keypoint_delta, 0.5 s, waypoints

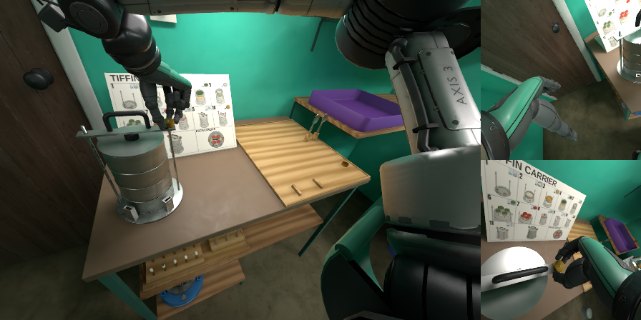R -145 193 360, 0 100 -2, 27 2 96, 23, tips 14 28 124, 24 66 125, 5 66 126, -10 40 57, -21 41 51. L -411 157 75, 0 100 0, 57 0 -82, 96, tips 15 12 123, 21 -106 124, 4 -106 125, -13 -107 122, -28 -104 102. Base. Head -35 29. Camera 438, 7 62 78, 99 -12 0

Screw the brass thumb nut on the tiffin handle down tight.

R502498498548501511453501491t500497500i500502500m500502500r500499504l500499505 L500499500 B500500500 E501500
